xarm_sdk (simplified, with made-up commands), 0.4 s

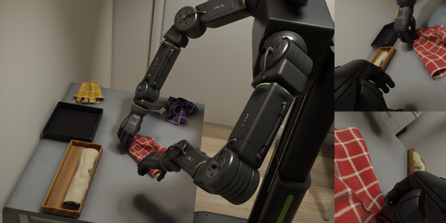R 479 -21 30, 18 0 -98, 21 98 4, 0, tips 13 40 101, 18 50 105, 3 48 104, -11 45 102, -24 47 92. L 358 188 113, 6 -3 -100, -87 49 -6, 36, tips 12 -15 104, 18 -64 105, 3 -64 105, -11 -64 102, -23 -66 92. Base. Camera 286 1093 1111, 5 -78 -63, -98 -15 11
right.set_servo_cartesian([478.8, -21.2, 29.6, 177.9, 9.9, 167.7])
right.set_gripper_position(0)
right.move_thumb(13.5, 39.8, 101.4)
right.move_index(17.7, 50.4, 105.2)
right.move_middle(3.4, 48.1, 103.9)
right.move_ring(-10.6, 45.5, 102.3)
right.move_little(-23.6, 47.3, 92.0)
left.set_servo_cartesian([358.3, 188.1, 112.5, -176.3, 0.3, -119.6])
left.set_gripper_position(381)
left.move_thumb(12.3, -15.1, 104.1)
left.move_index(17.7, -64.0, 104.9)
left.move_middle(3.1, -63.6, 105.1)
left.move_ring(-10.9, -63.5, 102.4)
left.move_little(-22.8, -65.9, 92.1)
base.move(0.0, 0.0, 0.0)

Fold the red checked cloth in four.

right.set_servo_cartesian([479.4, -21.4, 21.6, 177.9, 9.9, 167.7])
right.set_gripper_position(192)
right.move_thumb(12.3, 22.1, 104.8)
right.move_index(17.4, 56.4, 105.3)
right.move_middle(3.3, 56.6, 105.7)
right.move_ring(-10.6, 55.0, 102.2)
right.move_little(-23.6, 56.8, 92.0)
left.set_servo_cartesian([358.3, 187.9, 112.6, -176.3, 0.3, -119.6])
left.move_thumb(12.4, -14.8, 104.1)
left.move_ring(-10.8, -63.1, 102.3)
left.move_little(-22.9, -66.1, 92.1)
